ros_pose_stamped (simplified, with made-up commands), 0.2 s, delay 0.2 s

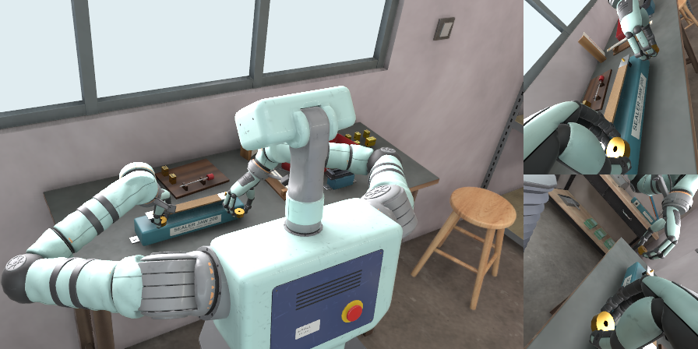R 455 -107 917, 1 0 -100, 5 100 0, 21, tips 13 22 105, 18 55 105, 3 56 105. L 463 112 951, 1 0 -100, -75 66 -1, 21, tips 13 -22 104, 18 -56 105, 4 -55 105. Base. Camera -503 450 1787, 70 -45 -56, -49 -87 9
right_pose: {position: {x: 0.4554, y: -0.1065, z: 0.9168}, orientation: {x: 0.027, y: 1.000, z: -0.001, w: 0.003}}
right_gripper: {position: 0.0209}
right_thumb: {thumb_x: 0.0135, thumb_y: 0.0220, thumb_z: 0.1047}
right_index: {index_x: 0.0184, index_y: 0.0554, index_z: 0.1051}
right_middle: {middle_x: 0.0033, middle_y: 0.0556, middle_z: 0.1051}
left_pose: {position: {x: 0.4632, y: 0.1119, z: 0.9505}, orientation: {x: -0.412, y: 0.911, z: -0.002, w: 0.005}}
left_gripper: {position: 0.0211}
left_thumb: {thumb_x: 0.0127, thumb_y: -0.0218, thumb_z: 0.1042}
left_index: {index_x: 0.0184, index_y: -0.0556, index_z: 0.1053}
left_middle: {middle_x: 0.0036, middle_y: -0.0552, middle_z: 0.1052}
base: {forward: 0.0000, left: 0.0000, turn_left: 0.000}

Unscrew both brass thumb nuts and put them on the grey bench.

right_pose: {position: {x: 0.4508, y: -0.1071, z: 0.8794}, orientation: {x: 0.072, y: 0.997, z: 0.000, w: 0.002}}
right_gripper: {position: 0.0062}
right_thumb: {thumb_x: 0.0144, thumb_y: 0.0366, thumb_z: 0.1007}
right_index: {index_x: 0.0170, index_y: 0.0463, index_z: 0.1026}
right_middle: {middle_x: 0.0036, middle_y: 0.0506, middle_z: 0.1036}
left_pose: {position: {x: 0.4480, y: 0.1125, z: 0.8933}, orientation: {x: -0.144, y: 0.990, z: -0.002, w: 0.000}}
left_gripper: {position: 0.0060}
left_thumb: {thumb_x: 0.0139, thumb_y: -0.0347, thumb_z: 0.1006}
left_index: {index_x: 0.0175, index_y: -0.0461, index_z: 0.1025}
left_middle: {middle_x: 0.0035, middle_y: -0.0509, middle_z: 0.1034}
base: {forward: -0.0001, left: 0.0000, turn_left: 0.000}
